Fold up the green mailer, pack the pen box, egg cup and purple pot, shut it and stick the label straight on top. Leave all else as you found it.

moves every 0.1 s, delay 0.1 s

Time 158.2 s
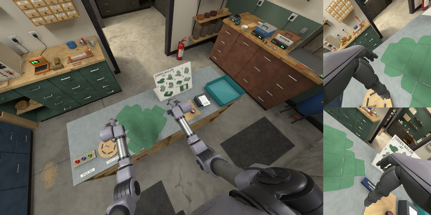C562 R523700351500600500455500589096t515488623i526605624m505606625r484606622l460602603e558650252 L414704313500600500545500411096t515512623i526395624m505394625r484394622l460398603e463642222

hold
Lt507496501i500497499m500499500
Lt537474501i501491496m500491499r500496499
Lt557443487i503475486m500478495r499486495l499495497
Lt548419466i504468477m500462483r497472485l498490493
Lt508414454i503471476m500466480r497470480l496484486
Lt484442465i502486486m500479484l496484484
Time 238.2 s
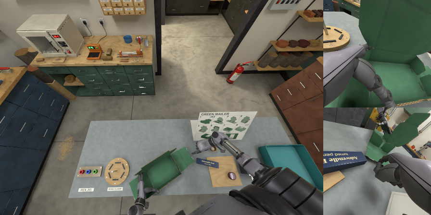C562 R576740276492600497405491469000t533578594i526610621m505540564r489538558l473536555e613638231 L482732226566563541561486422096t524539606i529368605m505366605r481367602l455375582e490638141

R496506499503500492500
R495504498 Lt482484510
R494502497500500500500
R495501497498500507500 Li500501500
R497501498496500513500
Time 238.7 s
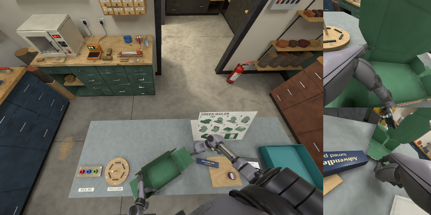C562 R573742275494600498405494469000t533578594i526606623m505540564r489538558l473536555e610641229 L482732226566563541561486422096t524539606i529368605m505366605r481367602l455375582e490638141

R498501499495500515500
R498500498495500515500
R496499498495500515500
R495498497495499513500i501507498 Lr500499500
R496493499497500509500i501507497
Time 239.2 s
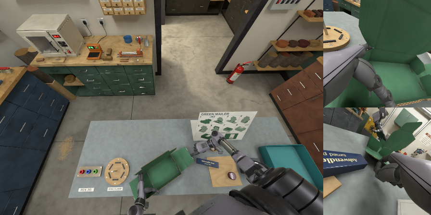C562 R570741273468594489411466470000t533578594i526608622m505540564r489538558l473536555e608642239 L482732226566563541561486422096t524539606i529368604m505366605r481367602l455375582e490638141

R496489499499500504500i501506498 Li500499500
R495482498500499499500
R491477497501498497500 Lr500501500
R489475495501497498500i500501499 Li500501500
R486476495500496500500
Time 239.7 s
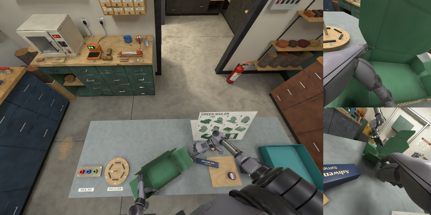C562 R565732271468594489412466468000t533578594i527613621m505540564r489538558l473536555e614638233 L482732226566563541561486422096t524539606i529367604m505366605r481367601l455375582e490638141

R484477494500495500500i500501499 Lt482483510
R480479493500494500500i500501500 Li500501501
R479482491500494500500i500501500
R477483491500495500500i500500499 Lr500501501
R477485490501495499500i500500499 Li500500501
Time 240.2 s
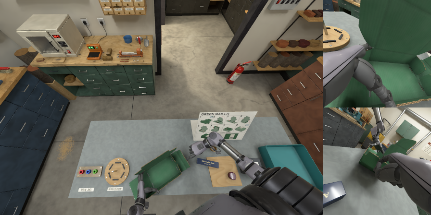C562 R554721266470594485415466459000t533578594i527611621m505540564r489538558l473536555e614637226 L482732226566563541561486422096t524539606i529368604m505366605r481367601l455375582e490638141

R477487490502495498500
R487493494501498498500i500502500
R496498499
Ri500500501 Lr500499500
Lt482483511i500502501
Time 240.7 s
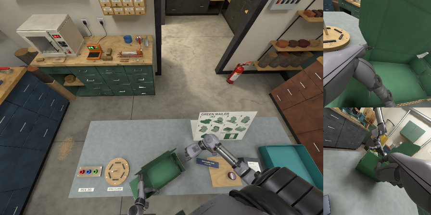C562 R547717263473595486416469455000t533578594i527611621m505540564r489538558l473536555e610639222 L482732226566563541561486422096t524539606i529367604m505366605r481367602l455375582e490638141

Ri500499500
Rt500494508i500499500m500499504
Rt497472524i500498501m500499522r500500501 Li500501500
Rt491443530i499495503m500527552r500501504l500500502 Lr500501500
Rt487429521i500496503m500560554r500501505l500501503
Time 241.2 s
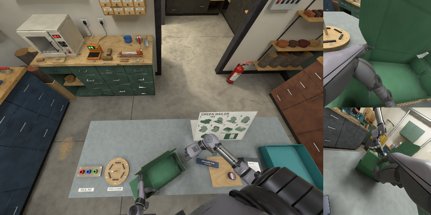C562 R547717263472595486416469455009t530550618i526607623m505541593r489538560l473536555e610639222 L482732226566563541561486422096t524539606i529368604m505366605r481367602l455375582e490638141

Rt486439505i500499501m500558533r500501505l500501504 Lt482482511
Rt490463496m500535508r500502504l500501503
Rm500517500
hold
hold
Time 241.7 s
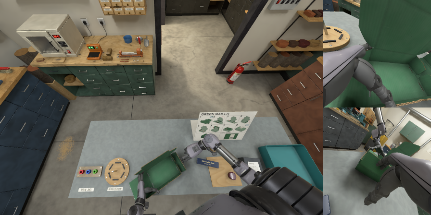C562 R547717263472595486416469455096t515488623i526605624m505604626r489540566l473537559e610639222 L482732226566563541561486422096t524539606i529368604m505366605r481367602l455375582e490638141

Rm500503499 Li500500501
R501499501
hold
Rm500502499
Rm500502500
Lr500499500
Rm500502500
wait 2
Lr500501500
hold
Lt482481511
Rm500501500
Li500502500
hold
Rm500500499
hold
Lt482481512i500500501
Rm500501500 Lr500500501
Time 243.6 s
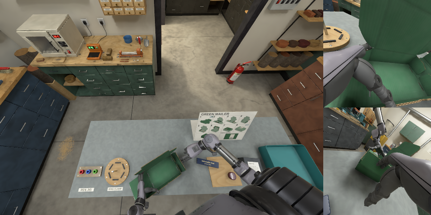C562 R547717263473595486416469455096t515488623i526606624m505606625r489540566l473537559e611639222 L482732226566563541561486422096t524539606i529368604m505366605r481367602l455375582e490638141

Li500500501
hold
Lr500501500
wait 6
Lt482480512
Rm500501501
Lr500499500
hold
hold
hold
Rm500500499
Lr500501500
Rm500500499
hold
hold
hold
hold
Rm500501500
hold
hold
hold
Lr500500501
Lt482479512
hold
hold
hold
Rm500501500
hold
hold
Lt482479513r500500499
hold
hold
R497495493500498500500t500506501i499495501m500498500
R491491485500496500500t500507502i499493501m500495500
R484493483t500507501i499493501m500495500
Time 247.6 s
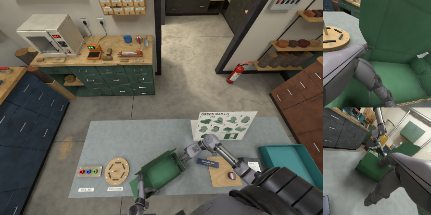C562 R546716261473595485417469454096t515491624i526602625m505605625r489540566l473537559e609639219 L482732227566563541561486422096t524539606i529368604m505366605r481367601l455375582e490638141

R478496485t500506500i500495500m500495500
R476500485499499500500t500505500i500496500m500495500
R477504487499499501500t500504500i500496500m500495500 Lr500501501
R482506491499500502500t500504500i500496500m500495500
R486508492499500502500t500506500i500498500m500498500 Lt485488508m500502502r500502502l500502503
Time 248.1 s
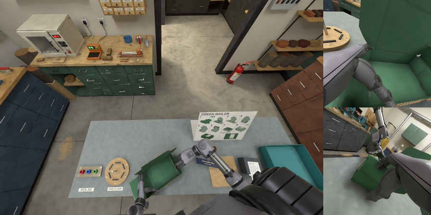C562 R534716253472594483419467452079t515500624i525593626m505595625r489540566l473537559e596644209 L482732227566563541561486422096t524539606i529368604m505366605r481367602l455375582e490638141

R489509494499500502500t500519500i499492500m500492499r500500498l500500498 Lt489496502m500503502r501504505l501504505
R490510494499500502500t501527498i499488500m500488499r500500497 L503504505t491493505i500503502m500502501r501505505l501504505
R490512495499500502500t502535494i499481499m500482498r500500497l500500497 L503503505504498502500t491494505
R491513495498500503500t502526494i499481498m500483498r500500497 L504502505l500501502
R492513496t499482502i500503500m500503501r500500503l500500502 L504501505
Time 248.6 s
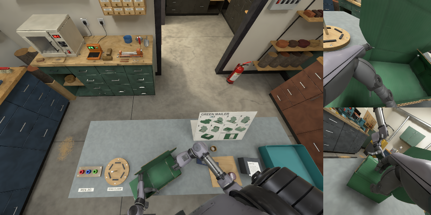C562 R527721249467592481420462453027t516534621i523576625m505577624r489540563l473537557e588647208 L481733226566563541562485423096t525539606i529369605m505369607r482372607l456379587e490639141

R494512496t498479505i500504501m500503502l500500503
R495512496501498499500t497470506i501509501m500506502
R497515495501497498500t496470505i500499500m500498500 Li500502502
R497516496502498497500t496465505m500499500 L502502504503500503500
R497517496503499496500t495462506i500496500m500497500
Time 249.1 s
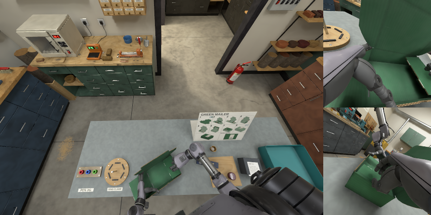C562 R525723248469593480422463450025t518538618i523579626m505578625r489540566l473537559e583648208 L482733227566562542562486423096t525539606i529369605m505369607r482372607l456381589e490639141

R498517495503500495500t494458506
R498518495503501495500t494469507
R499520495504501495500t496479507i500499500
R499521495504500495500t496487506i500496499m500497499r500500499
R499522495504500495500t497497505i499490498m500491498r500500497l500501498
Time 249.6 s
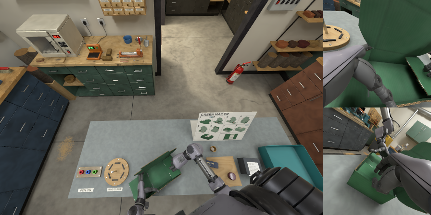C562 R525724248478597486418474448019t519542616i523575626m505576625r489540566l473537559e577648203 L482733227566562542562486423096t525539606i529369605m505369607r482372607l456381589e490639141

R498520495504500495500t498498505i499488498m500488497l500500497
R498519494503501496500t498504503i499485496m500485495r500500497
R502515497503501496500t499504502i499484496m500485495r500500497l500500498
R505510501504500495500t499498503i499490497m500491497l500500498
R505509501503500496500t499492505i499492498m500495499r500500497l500500498
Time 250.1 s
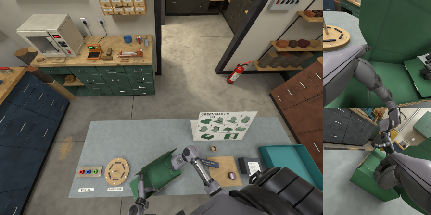C562 R525728247486599491416484447000t518558612i522564624m505562622r489540561l473538556e572647200 L482732227566562542562486423096t525539606i529370606m505369607r482372607l456381589e491638141

R507508502503500496500t498487507i500495499m500499500l500501498
R508508503t498482509i500498500m500502502r500501498
R509508504502500497500t497477510i500501500m500504502
R510509504t497473511i500502500m500506502r500501501l500500501
R509509503499499501500r500500503l500500502
